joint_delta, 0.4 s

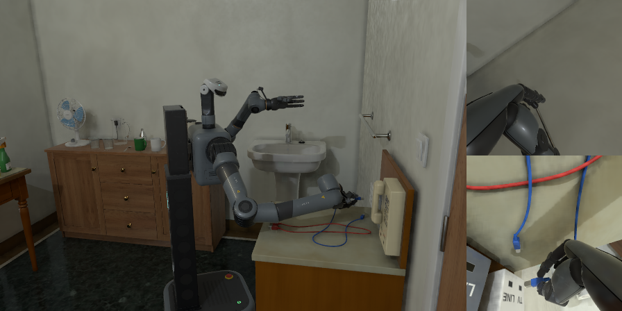R joints 0 53 10 91 -87 58 -11, 607 -381 70, 97 24 -6, -17 49 -85, 0, tips 14 36 122, 24 57 124, 6 45 63, -14 43 56. L joints 39 62 6 129 -135 60 -49, 542 121 447, 58 -81 10, -81 -58 5, 96, tips 17 13 122, 29 -106 123, 6 -107 125, -18 -107 121. Torso joints 530. Base. Camera -222 -1670 661, 22 94 -26, 97 -23 -3

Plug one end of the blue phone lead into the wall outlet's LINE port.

R559503476421524535501500t505515494i499484493m500500500r500500500 L499500501501501500500500 B500500500
